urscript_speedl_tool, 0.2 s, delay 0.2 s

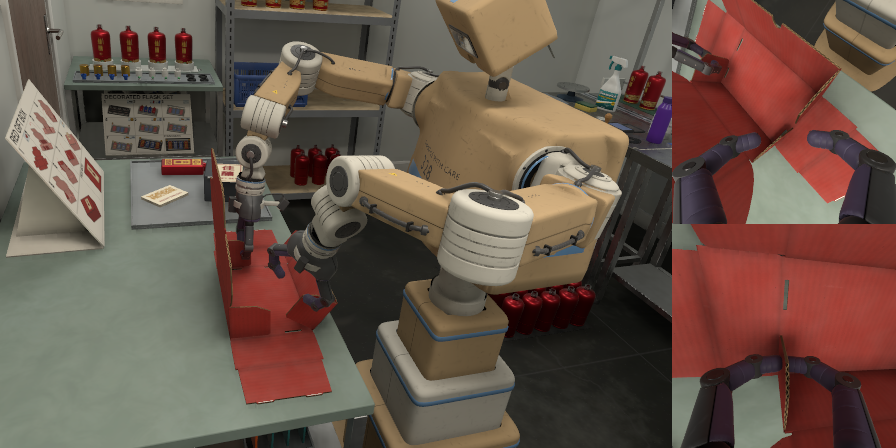R -139 652 1030, -6 99 -16, 30 -13 -94, 0, tips 0 -9 130, 0 6 130. L -21 575 816, -26 88 39, 78 43 -45, 48, tips 0 32 130, 0 -32 131. Base. Camera 685, 5 47 88, 100 -10 0

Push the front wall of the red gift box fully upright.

speedl(in_tool([0.000, 0.000, 0.000, 0.00, 0.00, 0.00]), a=5) # right
rq_move(255) # right
set_thumb([0.000, 0.000, 0.000]) # right
set_index([0.000, 0.000, 0.000]) # right
speedl(in_tool([-0.072, 0.028, 0.029, 0.26, 0.76, -1.16]), a=5) # left
rq_move(158) # left
set_thumb([0.000, 0.000, 0.000]) # left
set_index([0.000, 0.000, 0.000]) # left
set_base([0.000, 0.000, 0.00])
